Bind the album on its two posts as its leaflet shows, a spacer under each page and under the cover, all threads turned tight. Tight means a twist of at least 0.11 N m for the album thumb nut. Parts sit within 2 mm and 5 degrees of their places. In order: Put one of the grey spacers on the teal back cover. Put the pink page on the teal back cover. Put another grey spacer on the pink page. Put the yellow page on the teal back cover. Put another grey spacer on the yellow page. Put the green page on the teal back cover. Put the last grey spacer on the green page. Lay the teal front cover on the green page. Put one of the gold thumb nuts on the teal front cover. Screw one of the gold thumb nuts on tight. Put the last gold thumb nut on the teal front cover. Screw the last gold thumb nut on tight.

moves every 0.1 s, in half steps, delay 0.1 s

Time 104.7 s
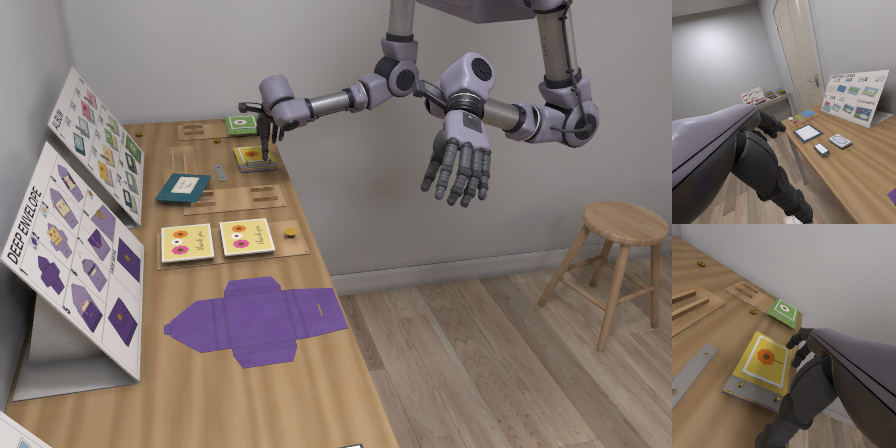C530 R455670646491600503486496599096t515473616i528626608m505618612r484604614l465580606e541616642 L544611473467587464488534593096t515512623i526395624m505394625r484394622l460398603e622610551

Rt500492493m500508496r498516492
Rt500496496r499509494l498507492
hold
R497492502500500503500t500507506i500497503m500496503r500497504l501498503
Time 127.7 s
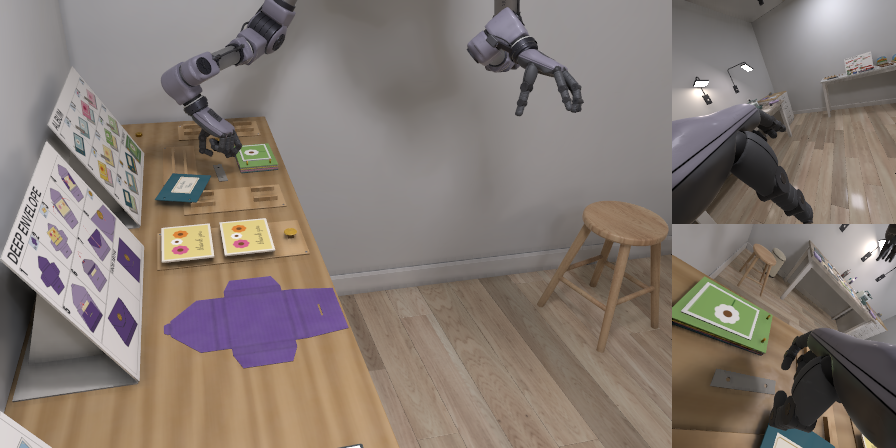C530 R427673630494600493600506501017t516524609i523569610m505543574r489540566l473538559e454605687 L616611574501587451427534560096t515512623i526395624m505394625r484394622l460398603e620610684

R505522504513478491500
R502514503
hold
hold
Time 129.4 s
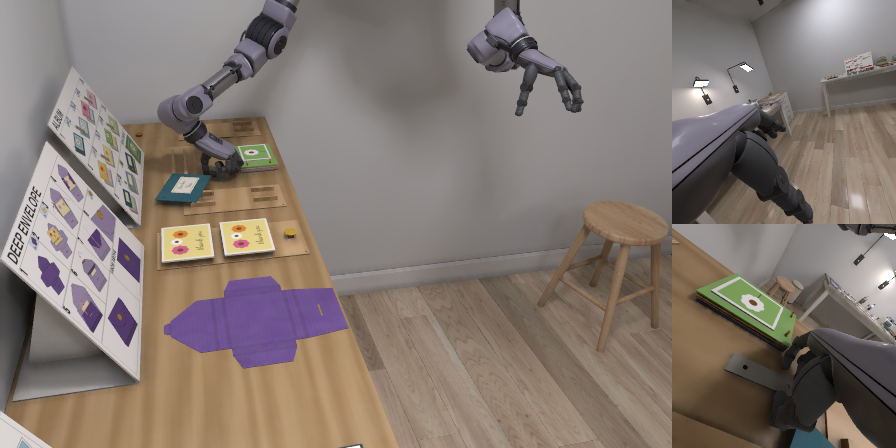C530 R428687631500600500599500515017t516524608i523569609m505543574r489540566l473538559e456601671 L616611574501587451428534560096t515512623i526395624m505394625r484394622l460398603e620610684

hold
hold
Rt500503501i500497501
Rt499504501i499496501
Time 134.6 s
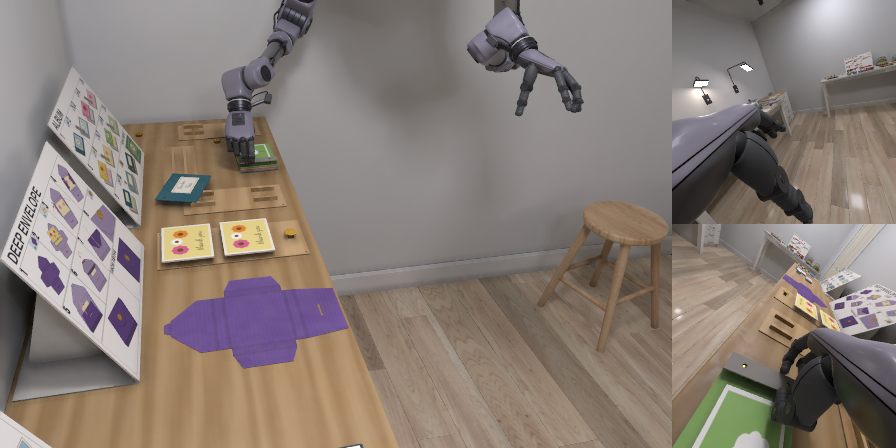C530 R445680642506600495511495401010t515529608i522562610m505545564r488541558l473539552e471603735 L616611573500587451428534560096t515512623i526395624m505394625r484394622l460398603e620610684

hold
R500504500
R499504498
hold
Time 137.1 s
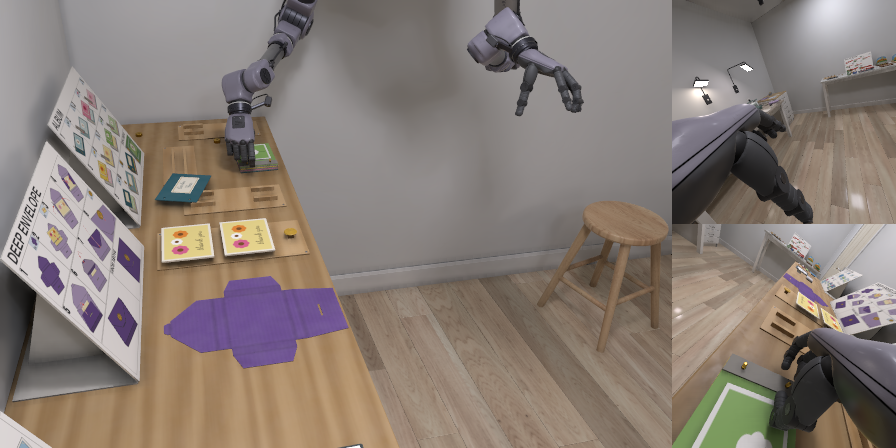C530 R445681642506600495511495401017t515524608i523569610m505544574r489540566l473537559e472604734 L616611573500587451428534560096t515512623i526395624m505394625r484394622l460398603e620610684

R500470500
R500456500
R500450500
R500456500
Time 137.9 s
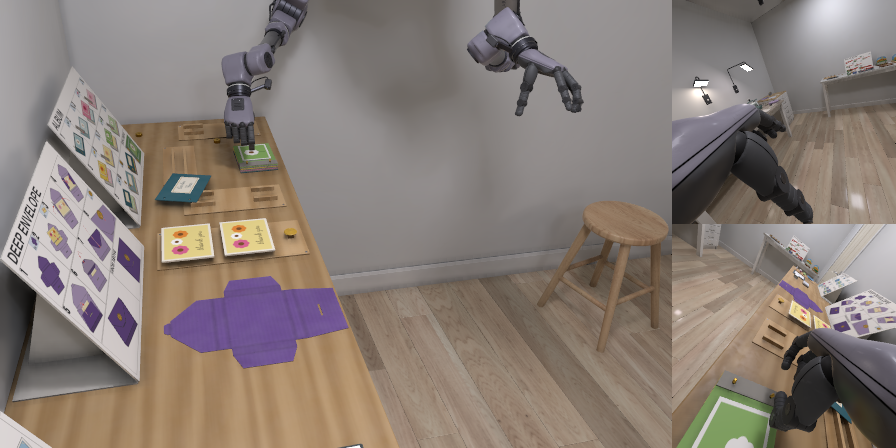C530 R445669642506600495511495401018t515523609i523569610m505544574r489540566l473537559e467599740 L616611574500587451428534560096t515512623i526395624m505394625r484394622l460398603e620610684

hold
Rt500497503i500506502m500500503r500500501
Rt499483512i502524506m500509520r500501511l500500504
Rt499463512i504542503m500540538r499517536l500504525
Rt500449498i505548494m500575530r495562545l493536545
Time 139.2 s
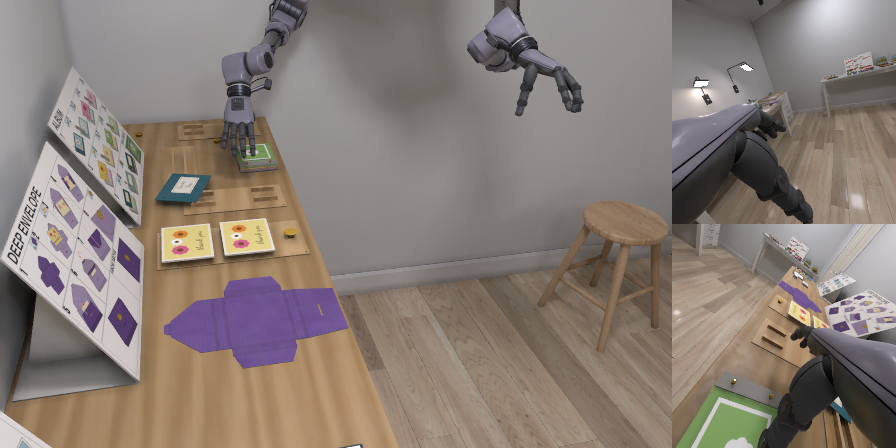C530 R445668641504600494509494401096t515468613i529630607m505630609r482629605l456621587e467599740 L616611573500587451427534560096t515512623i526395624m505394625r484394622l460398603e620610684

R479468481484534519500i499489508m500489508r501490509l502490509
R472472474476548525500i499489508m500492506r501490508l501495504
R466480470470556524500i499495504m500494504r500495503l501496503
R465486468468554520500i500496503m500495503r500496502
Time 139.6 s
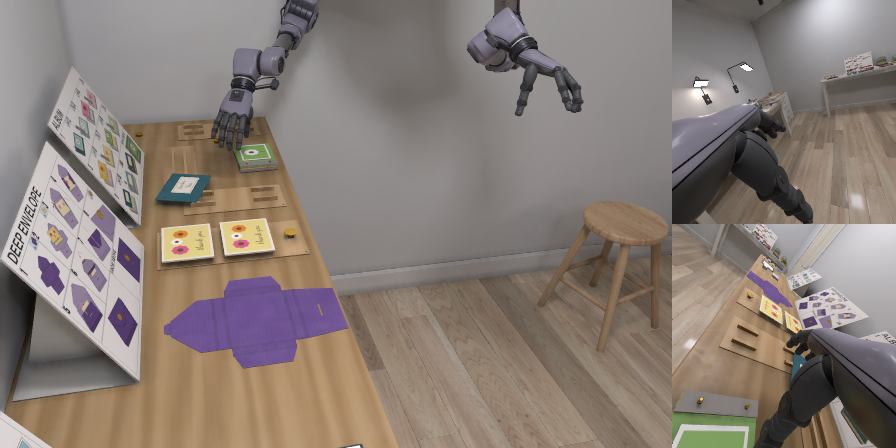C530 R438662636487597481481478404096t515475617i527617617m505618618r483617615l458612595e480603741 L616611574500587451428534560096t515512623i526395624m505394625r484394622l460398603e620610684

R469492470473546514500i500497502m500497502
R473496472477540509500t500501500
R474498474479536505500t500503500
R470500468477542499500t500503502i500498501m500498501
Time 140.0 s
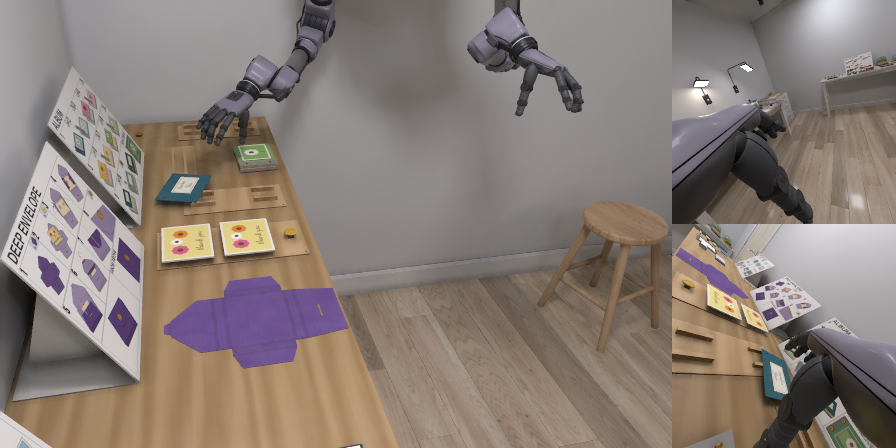C530 R432661630473592471456461419096t515477618i527615619m505615620r483615616l458610597e489607735 L616611573501587451428534560096t515512623i526395624m505394625r484394622l460398603e620610684

R463502462475550493500t499500500i500501500m500499500r500501500
R454502456478556486500t500501500i500501500m500501500
R452504456482558478500r500500501
R452508456490558473500i500499500m500501500
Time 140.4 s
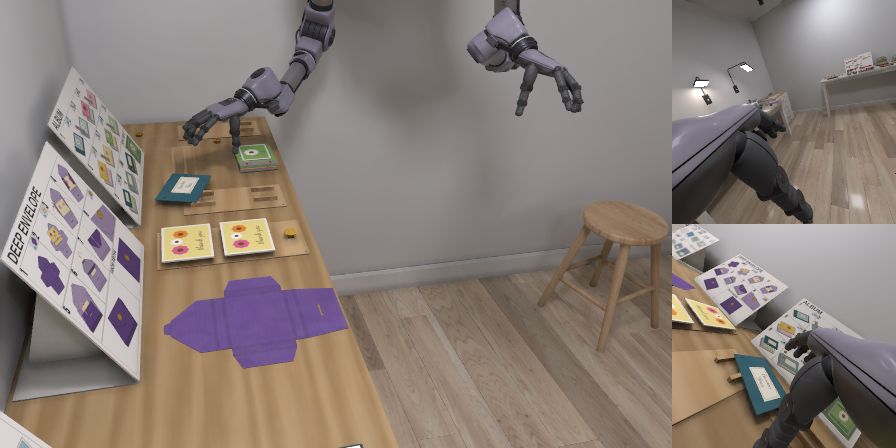C530 R423662622470590469427457447096t515479618i527615619m505616620r483616616l458610597e489612722 L616611574501587451428534560096t515512623i526395624m505394625r484394622l460398603e620610684

R450510457497558468500
R453514457505554465500
R454522459511554463500
R457532460518552463500
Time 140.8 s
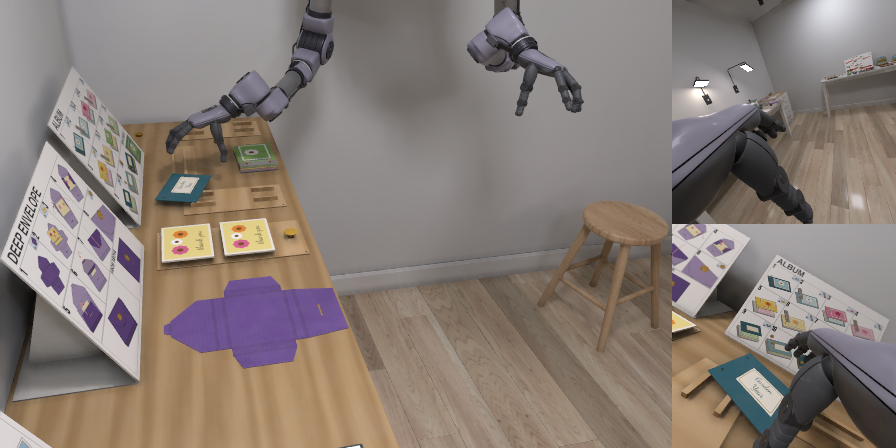C530 R413665614482596479404478481096t515479618i527614619m505616620r483616617l458610597e486616699 L616611574501587451428534560096t515512623i526395624m505394625r484394622l460398603e620610684

R461542462519548465500
R470544472516536474500
R485538486511520485500
R496526498507508495500
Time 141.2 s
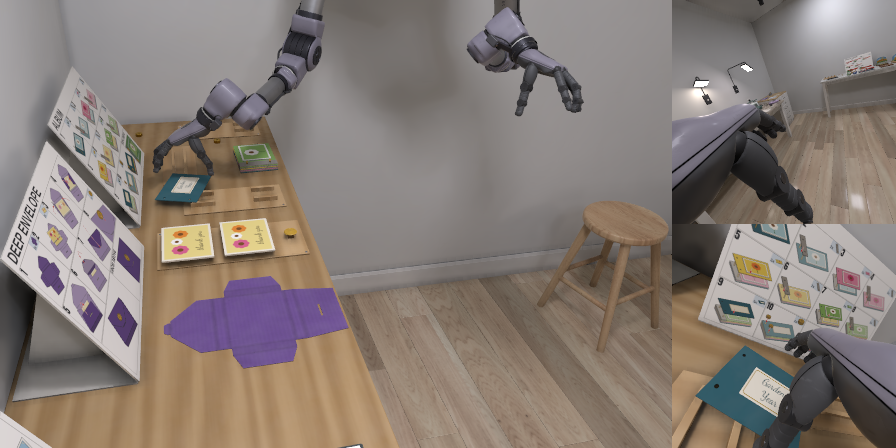C530 R408674608497600492400498505096t515479618i527614619m505616620r483616617l458610597e479612679 L616611573500587451427534560096t515512623i526395624m505394625r484394622l460398603e620610684

hold
R500502500
R500500500500500500500
hold
hold
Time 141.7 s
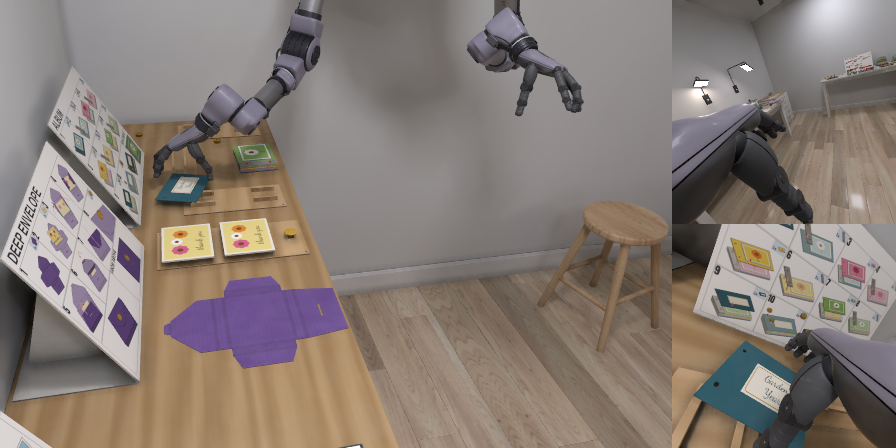C530 R408675608497600493400498507096t515479618i527614619m505616620r483616617l458610597e478612677 L616611573500587451428534560096t515512623i526395624m505394625r484394622l460398603e620610684

hold
R500514500
R499526498
R500530500
R500522500499500498500
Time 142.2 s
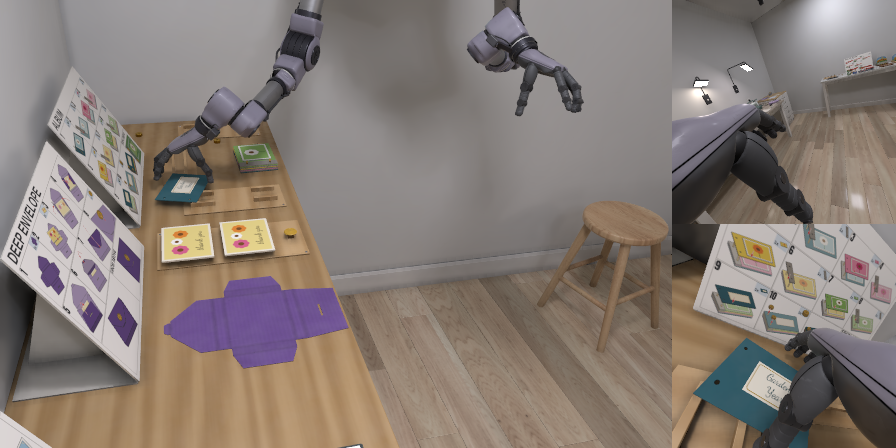C530 R408679608497600493400498507096t515479618i527614619m505616620r483616617l458610597e478612676 L616611574500587451428534560096t515512623i526395624m505394625r484394622l460398603e620610684

R500518500
R498512501500500500500
R500506500
R500502500
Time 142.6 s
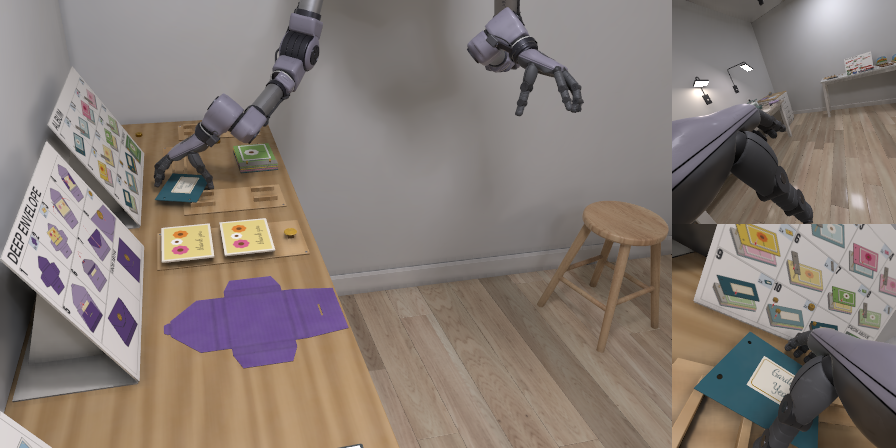C530 R408682608498600493400498507096t515479618i527614619m505616620r483616617l458610597e478611675 L616611573500587451428534560096t515512623i526395624m505394625r484394622l460398603e620610684

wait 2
Ri500498501m500499501r500499501
Rt500505502i500496501m500496501r500496502
Rt501507503i500496501m500496501
Rt500504502i500496502m500496501r500496501
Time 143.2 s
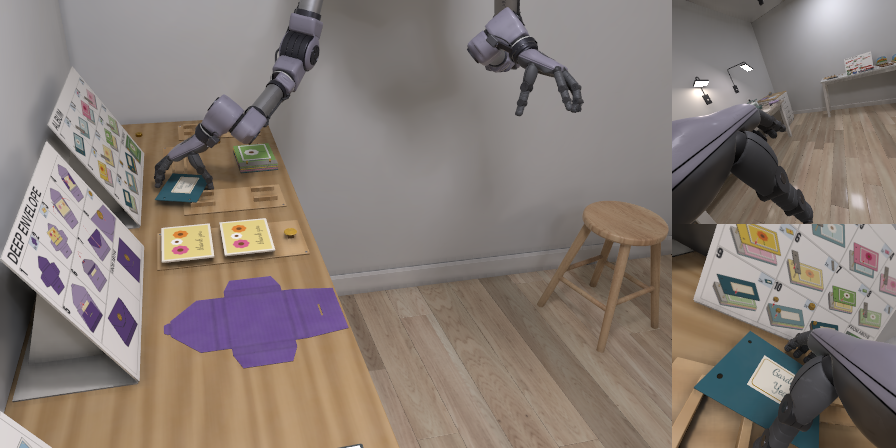C530 R408682608498600493400498507096t515482619i527611620m505613621r483613618l458610597e478611675 L616611574500587451428534560096t515512623i526395624m505394625r484394622l460398603e620610684

Ri500497501m500496501r500496501
Ri500496501m500496501r500496501
Rt500501501i500496502m500496501r500496501
Rt501502501i500497501m500496501r500496501
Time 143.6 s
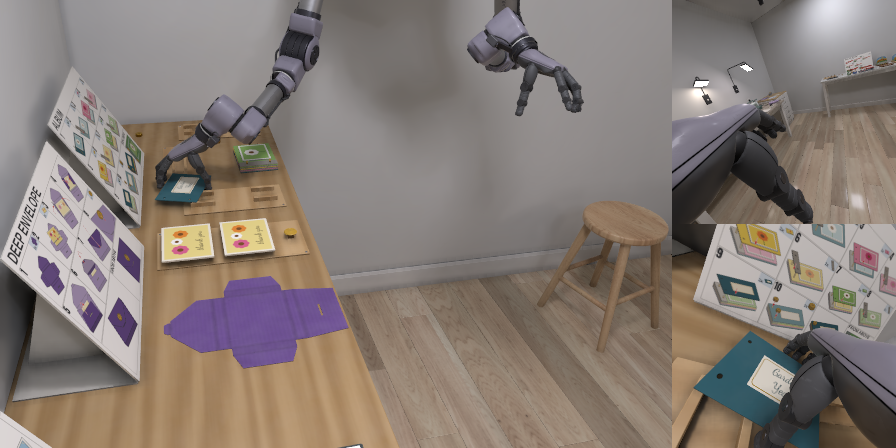C530 R408682608498600493400498507096t515484621i526607621m505608622r484608620l458610597e478611675 L616611574500587451428534560096t515512623i526395624m505394625r484394622l460398603e620610684

Rt501503501i500497501m500496501r500496501
Ri500496501m500496501r500496501
Rt500504502i500496501m500496501r500496501
Rt501507502m500496500r500496501
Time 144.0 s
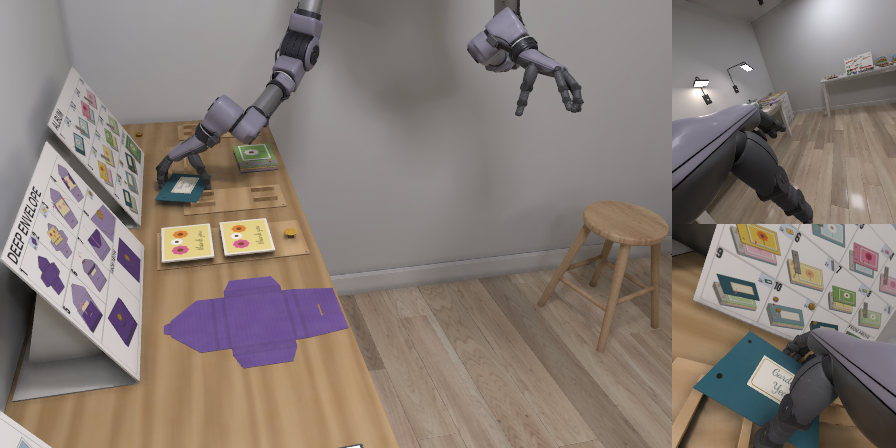C530 R408682608498600493400498507096t516486621i526604623m505604624r484604621l458610597e478611675 L616611574500587451428534560096t515512623i526395624m505394625r484394622l460398603e620610684

Rm500496500r500496501
R500496500t501509502m500496500r500496501
R500490500t500508502i500496501
R500482500t499506501
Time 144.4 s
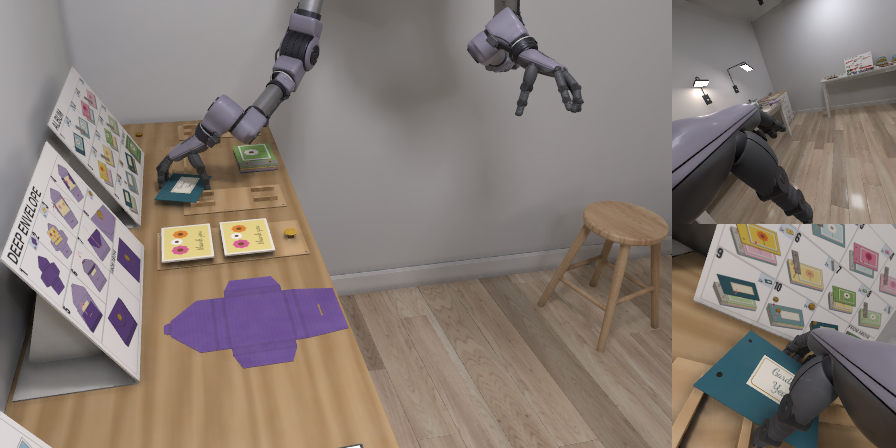C530 R408681608498600493400498507096t518487622i526604623m505603624r484602621l458610597e478611676 L616611574500587451428534560096t515512623i526395624m505394625r484394622l460398603e620610684

R501476502
R503464508498498504500
R511452519494498509500
R528444544485494520500
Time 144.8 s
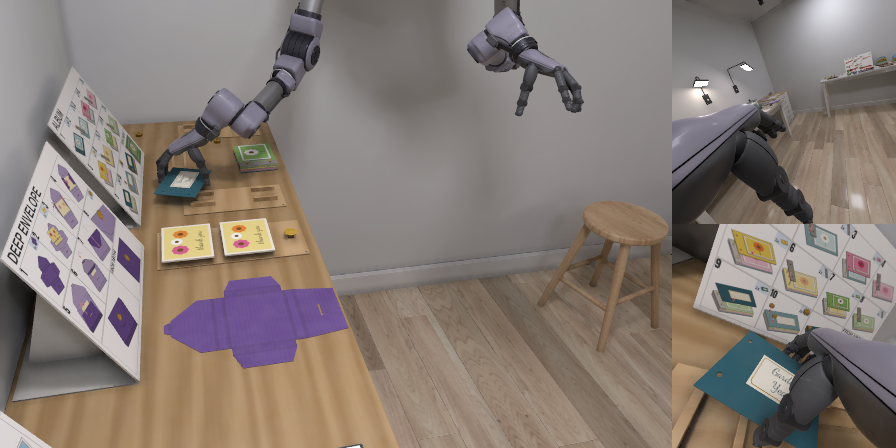C530 R408675609496600492400496506096t518488622i526604623m505603624r484602621l458610597e480613681 L616611573500587451427534560096t515512623i526395624m505394625r484394622l460398603e620610684

R545444571478490531500
R557458592477488536500
R562468598479486537500
R566480600488484531500
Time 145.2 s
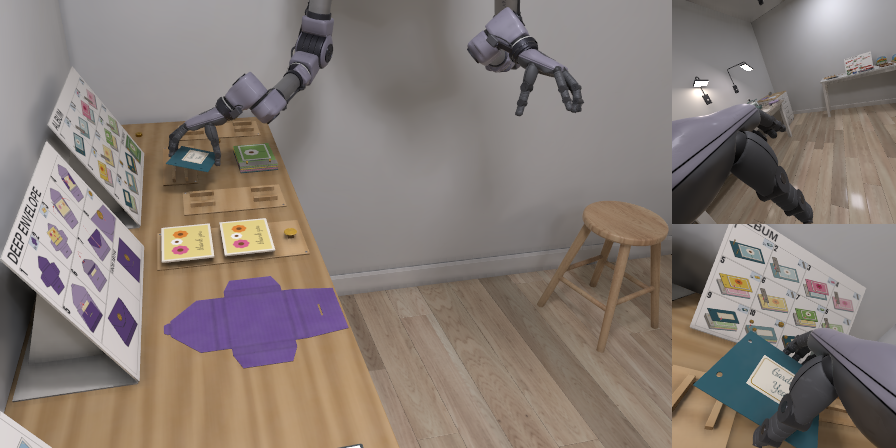C530 R416665624476594477403476501096t518487622i526604623m505603624r484602621l458610597e492615709 L616611574500587451428534560096t515512623i526395624m505394625r484394622l460398603e620610684

R564488601498484521500
R563498603507484507500
R561506604515484494500
R557514597522484482500
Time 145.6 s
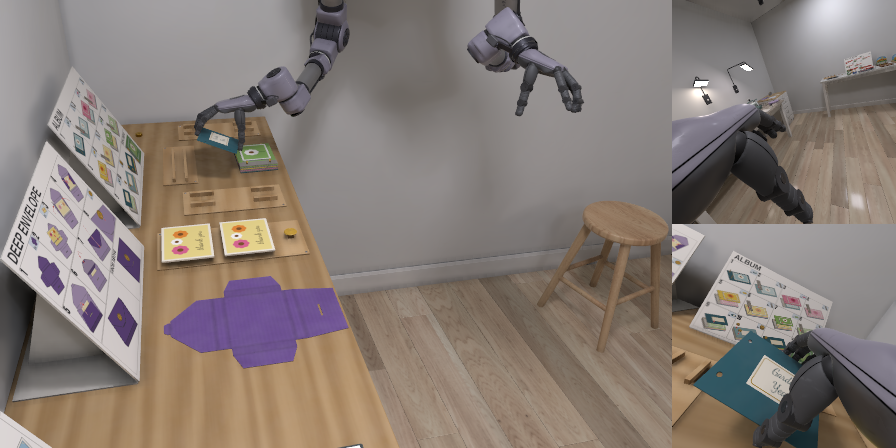C530 R429662644468591475407465490096t518487622i526604623m505603624r484602621l458610597e502608733 L616611574500587451428534560096t515512623i526395624m505394625r484394622l460398603e620610684

R551522593526484472500
R547536587525484463500
R542550576521486463500
R527550549513490474500
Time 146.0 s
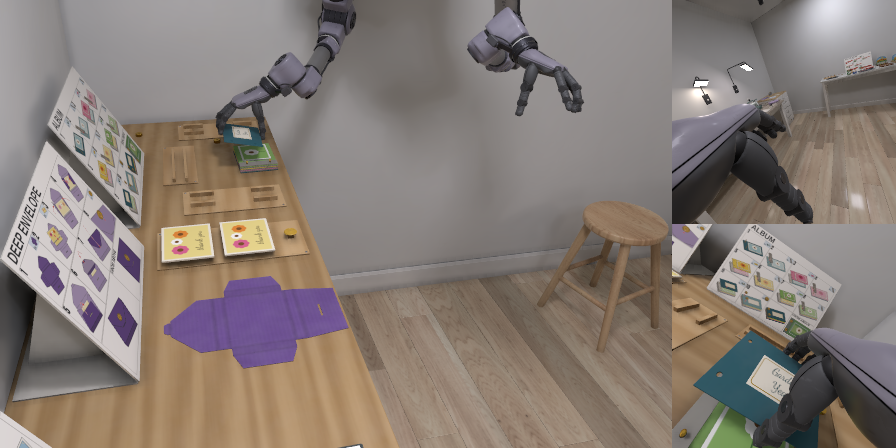C530 R440668664490599488404488475096t518487622i526604623m505603624r484602621l458610597e503600747 L616611574500587451428534560096t515512623i526395624m505394625r484394622l460398603e620610684

R516542526507494485500
R503524508
hold
hold
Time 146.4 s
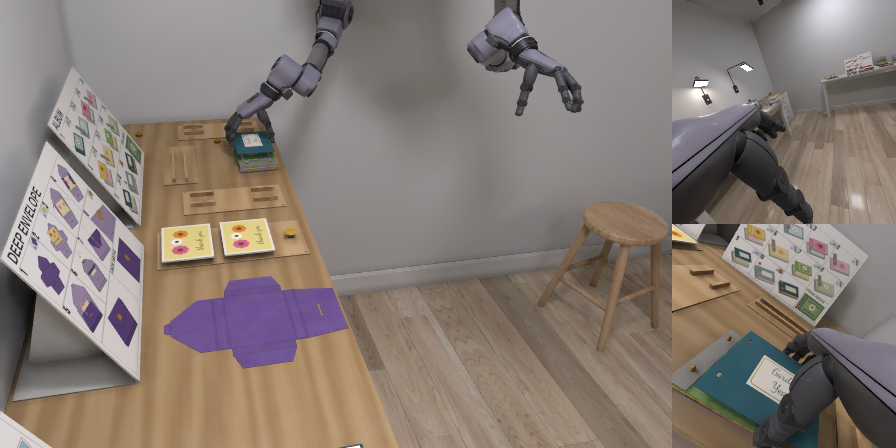C530 R443676669500600493404498471096t518487622i526604623m505603624r484602621l458610597e502600748 L616611573500587451428534560096t515512623i526395624m505394625r484394622l460398603e620610684

hold
hold
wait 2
R506502481
R512504465
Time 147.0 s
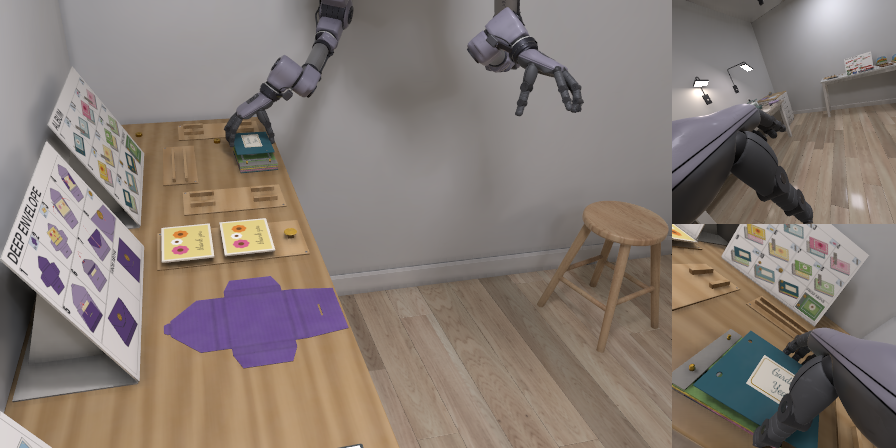C530 R444676668500600493404498471096t518487622i526604623m505603624r484602621l458610597e503601747 L616611574500587451427534560096t515512623i526395624m505394625r484394622l460398603e620610684

R514506461499498498500
R511506470
R506508484
R503506493
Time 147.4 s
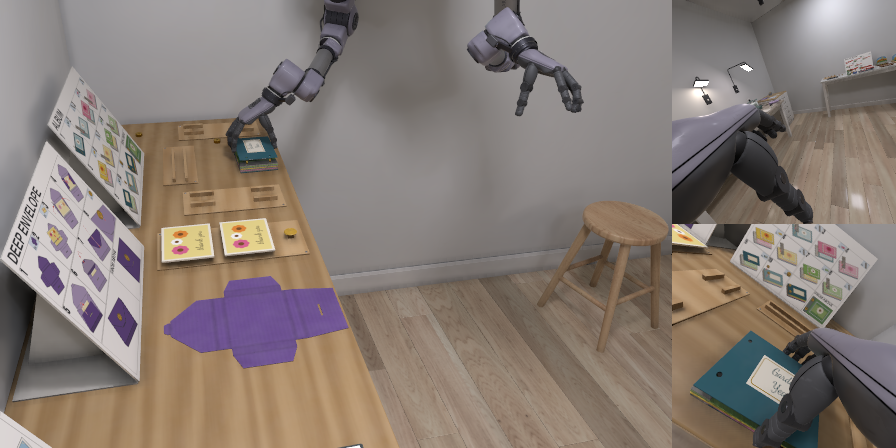C530 R446677661500600492404498471096t518487622i526604623m505603624r484602621l458610597e507604741 L616611573501587451428534560096t515512623i526395624m505394625r484394622l460398603e620610684

R498506501
R498504501
hold
R502502499
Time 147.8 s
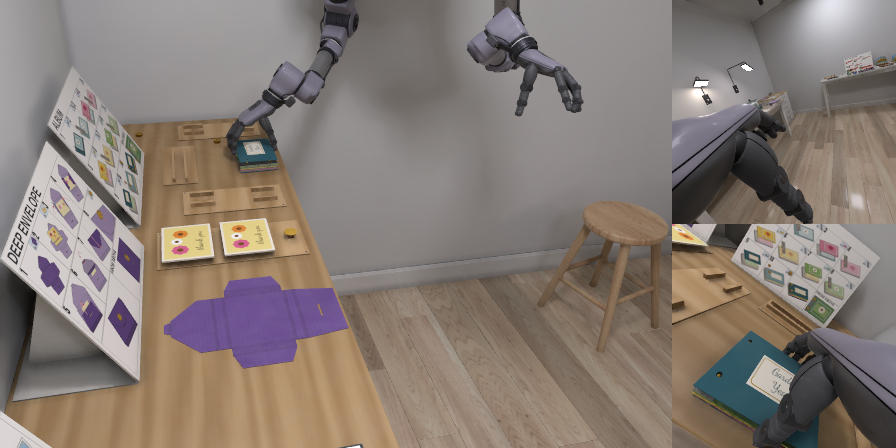C530 R446678661500600492404498471096t518487622i526604623m505603624r484602621l458610597e506604740 L616611573500587451428534560096t515512623i526395624m505394625r484394622l460398603e620610684

hold
hold
R498500501
hold
R500502500
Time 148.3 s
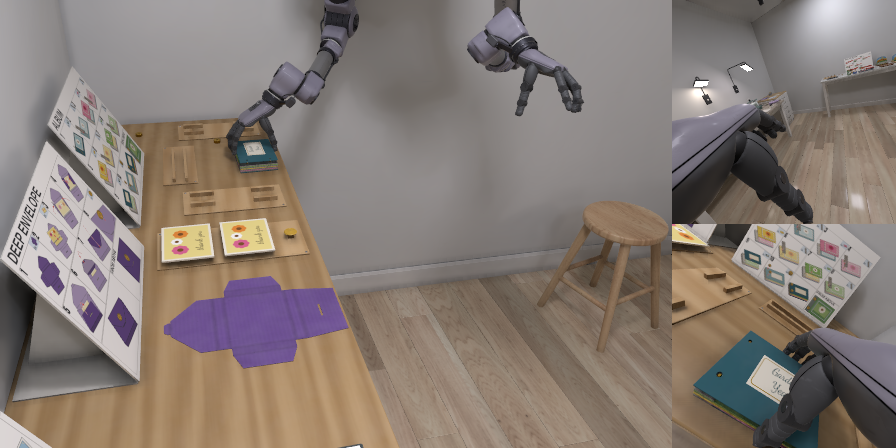C530 R446678661500600492404498471096t518487622i526604623m505603624r484602621l458610597e506604740 L616611574500587451428534560096t515512623i526395624m505394625r484394622l460398603e620610684

R502502499
hold
R501502502
R498504501
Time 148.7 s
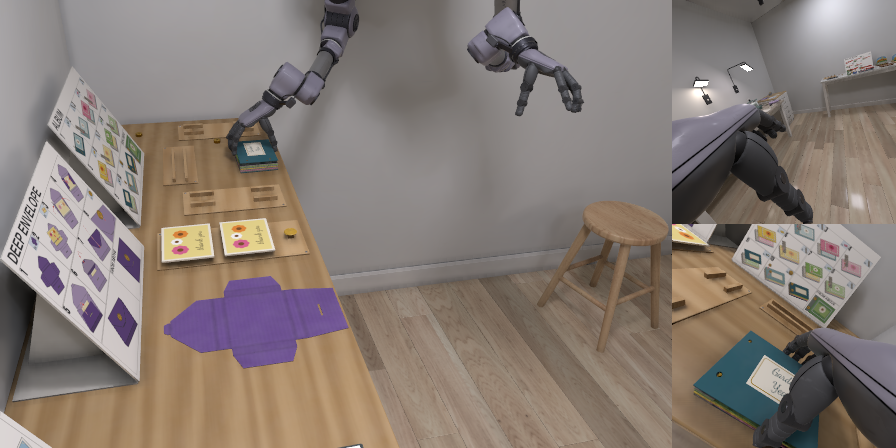C530 R446679661500600492404498471096t518487622i526604623m505603624r484602621l458610597e506604740 L616611573500587451428534560096t515512623i526395624m505394625r484394622l460398603e620610684

R500504500
R499502498
hold
hold
hold
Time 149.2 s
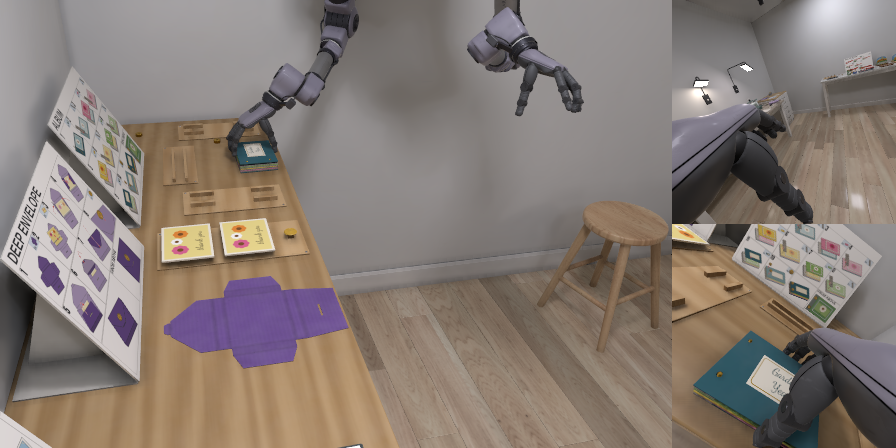C530 R446679661500600492404498471096t518487622i526604623m505603624r484602621l458610597e506604740 L616611574500587451428534560096t515512623i526395624m505394625r484394622l460398603e620610684

R500502500
R500506500
hold
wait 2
R492502499
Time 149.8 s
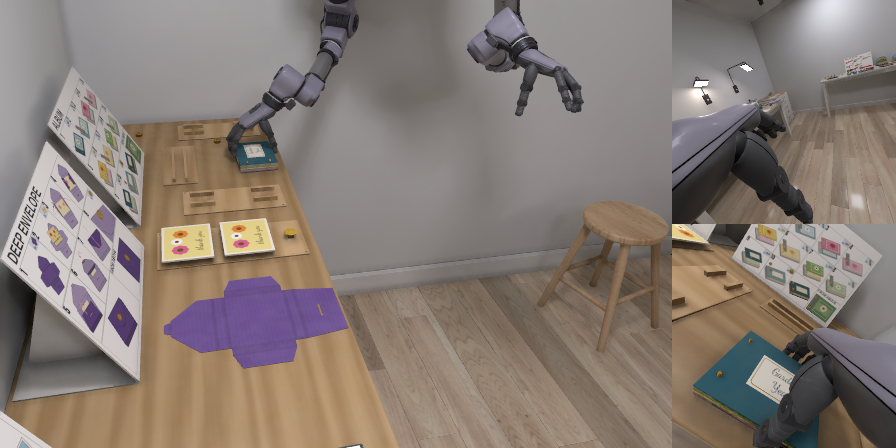C530 R446680661500600492404498471096t518487622i526604623m505603624r484602621l458610597e506605740 L616611574500587451428534560096t515512623i526395624m505394625r484394622l460398603e620610684

R480502497
R463500492500502500500
R448500488
R435500485500502500500
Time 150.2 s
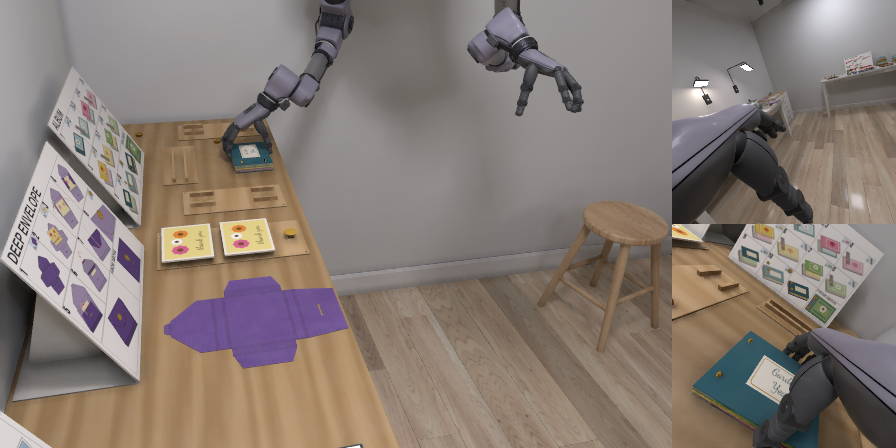C530 R439680660501600492404498471096t518487622i526603623m505602624r484602621l458610597e499606739 L616611574500587451428534560096t515512623i526395624m505394625r484394622l460398603e620610684

R430500484500502500500
R431500485501504502500
R436500486
R448500488
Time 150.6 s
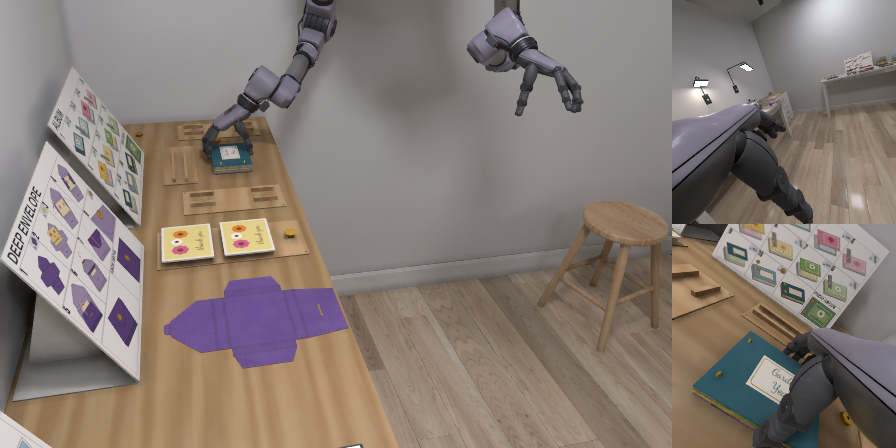C530 R426680657500600492404498473096t518487622i526603623m505602624r484602621l458610597e487607735 L616611574500587451428534560096t515512623i526395624m505394625r484394622l460398603e620610684

R459500490
R474500494500502500500
R484500494
R490500497
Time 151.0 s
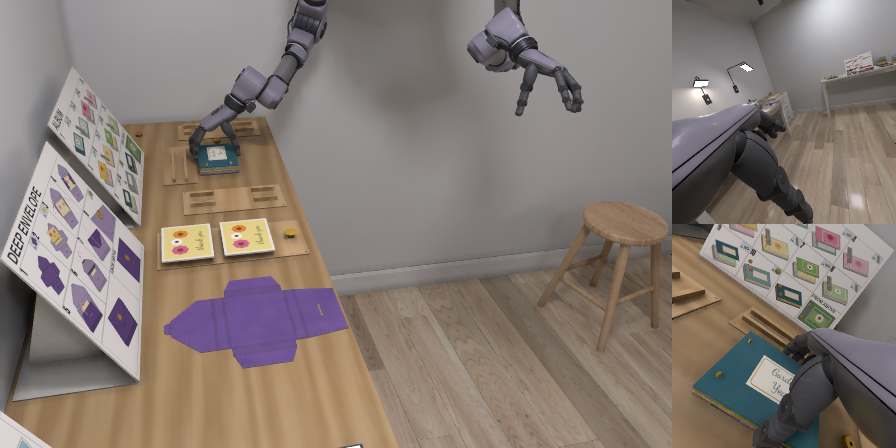C530 R419680655500600492403498474096t517487622i526603623m505602624r484602621l458610597e482607733 L616611574500587451428534560096t515512623i526395624m505394625r484394622l460398603e620610684

R493500497
hold
hold
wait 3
Rt500503500i500498500m500498500r500498500
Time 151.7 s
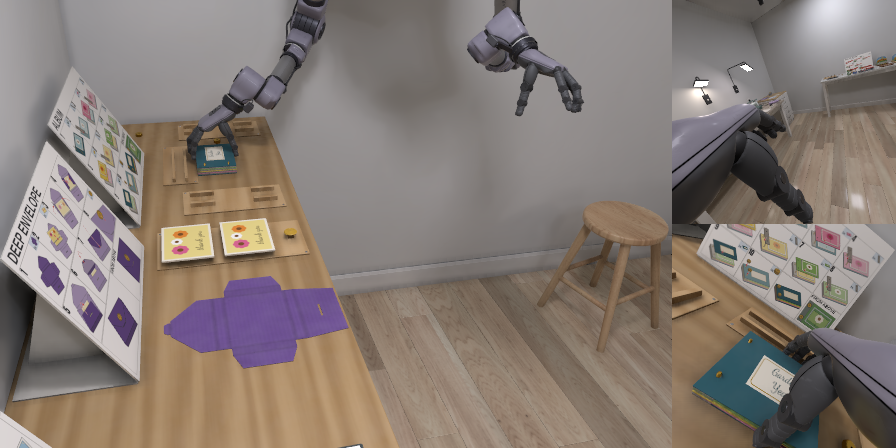C530 R419680655500600492403498474096t517487622i526603623m505602624r484602621l458610597e481607733 L616611574500587451428534560096t515512623i526395624m505394625r484394622l460398603e620610684

Rt500499500i500499500m500499500r500500501
R501500502i500501500m500501500r500501500l500501500
Rr500501500l500501499
Rt500500499i500502500m500502500r500502500l500501499
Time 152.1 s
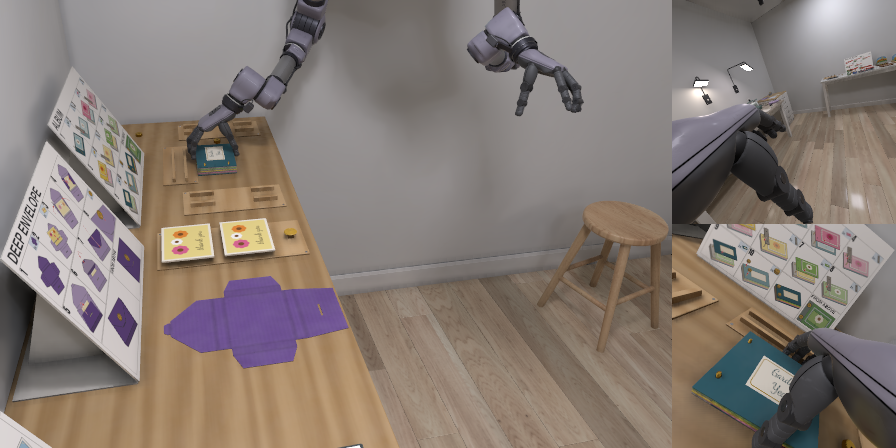C530 R419680655500600492403498474096t517485622i526605622m505603623r484603621l458612596e481607733 L616611574500587451428534560096t515512623i526395624m505394625r484394622l460398603e620610684

Rt500499499m500502500r500502500l500501499
Rt500495497i500504500m500505500r500505499l499506495
Rt499491496i501506499m500510497r499509496l498507493
Rt498493497i501506498m500508498l499505495
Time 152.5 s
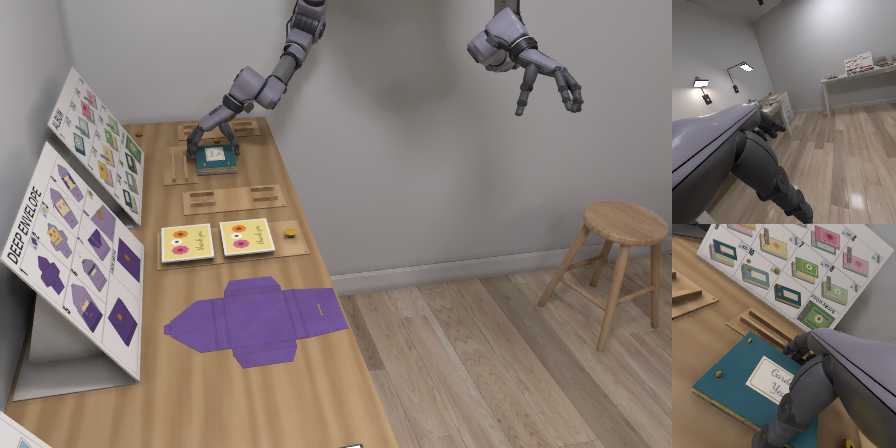C530 R419680655500600492403498474096t517480619i526610622m505609623r484609620l458614594e481607733 L616611574500587451428534560096t515512623i526395624m505394625r484394622l460398603e620610684

Rt498497499r500504498l499503497
R500496500t499500500m500501500
R500490500t499502500m500499500l500502498
R500474500t500502500i500499500l500500499
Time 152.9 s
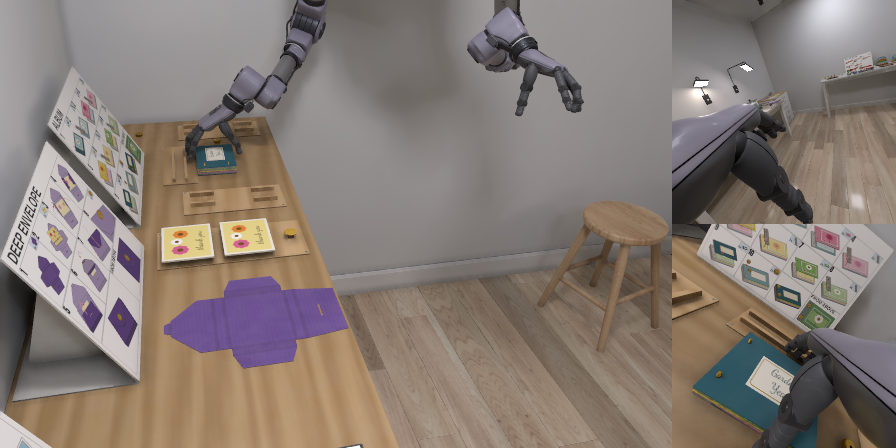C530 R419679655500600492403498474096t515478618i527613620m505614622r483613618l457615593e481607733 L616611573500587451428534560096t515512623i526395624m505394625r484394622l460398603e620610684

R500458500t500502501l500499501
R499448498t500502501
R500450500l500499500
R500460500t500502501l500498501
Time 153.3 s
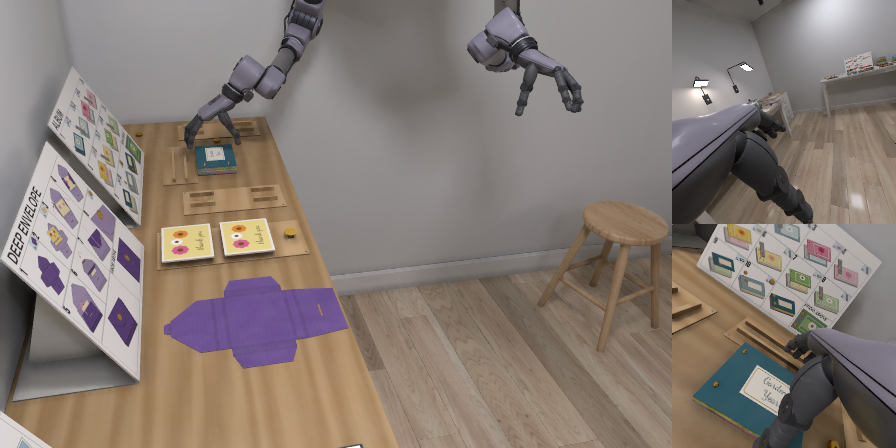C530 R419670655500600492403498474096t515480619i527612621m505613622r483613618l458614595e478604737 L616611573500587451428534560096t515512623i526395624m505394625r484394622l460398603e620610684

R500480500l500498502
Rl500498502
hold
Rl501497502
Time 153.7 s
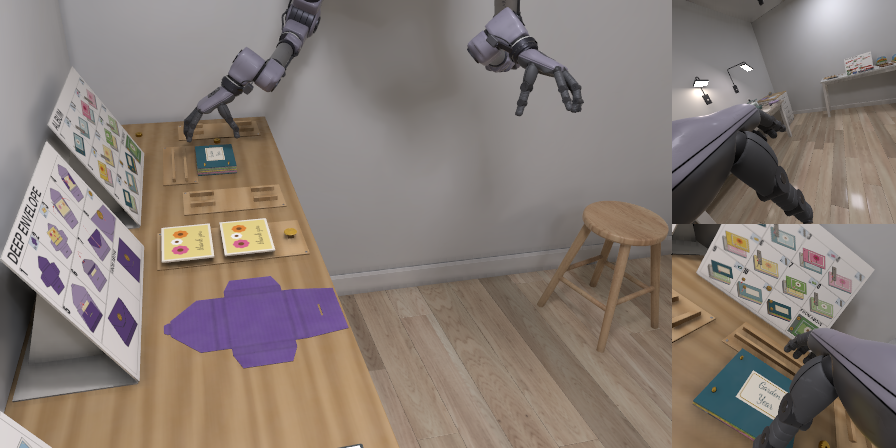C530 R419667655500600492403498474096t515481619i527612621m505613622r483613618l459609598e477603738 L616611574500587451428534560096t515512623i526395624m505394625r484394622l460398603e620610684

hold
Rt500501501i500498501m500499501r501491502l501498502
Rt500503503i500496503m500497502r504460499l504482508
Rt500506503i499494504m500495503r505433474l512444501
Rm500495503r504444453l514432471
Rr502472453l509455455
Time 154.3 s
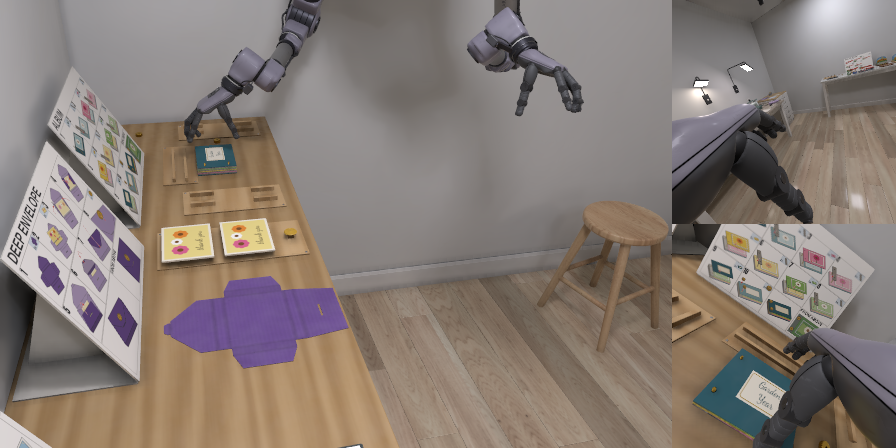C530 R419667655500600492403498474096t516485622i526607624m505609624r488554604l468566605e477603738 L616611573500587451428534560096t515512623i526395624m505394625r484394622l460398603e620610684

Rm500498501l502485465
Rl500500485
Rr500500497l500500495
hold
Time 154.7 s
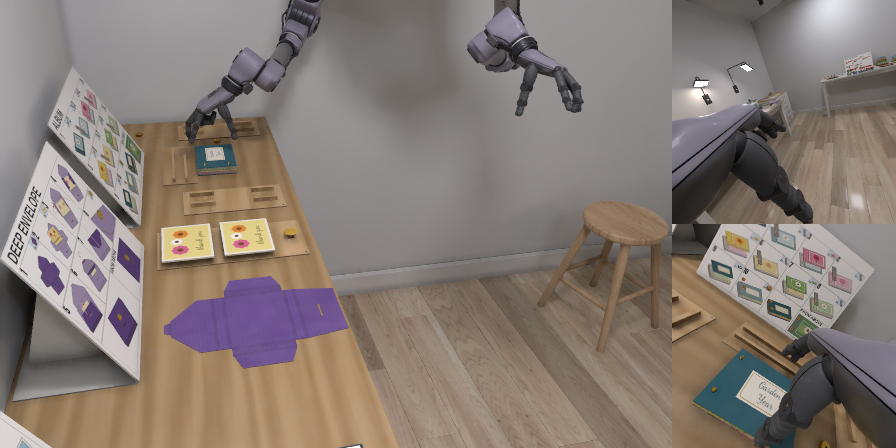C530 R419667655500600492403498474096t516488623i526605624m505607626r489540567l473537561e477603738 L616611574500587451428534560096t515512623i526395624m505394625r484394622l460398603e620610684

Rr500500499l500500499
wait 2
B502500497
B509501488
B520501473
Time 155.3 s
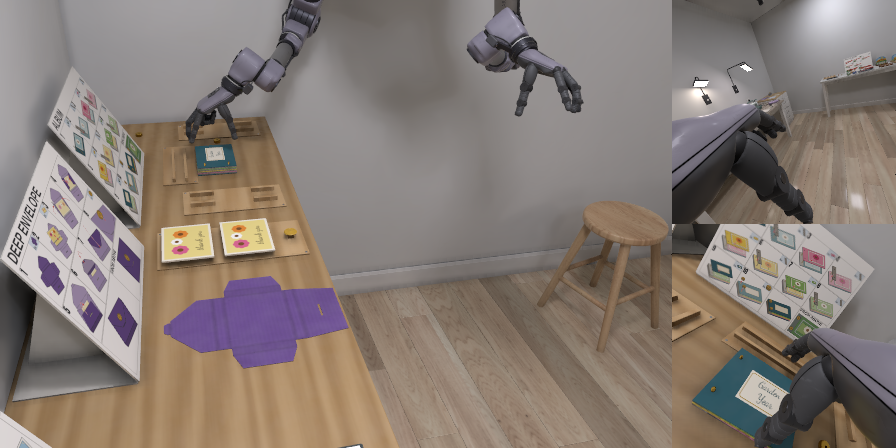C530 R418667656500600493403498475096t516488623i526605624m505607626r489540566l473537560e477603738 L615611572500587452428534561096t515512623i526395624m505394625r484394622l460398603e620610682

B532502458
B542501445
B551501434
B555501428
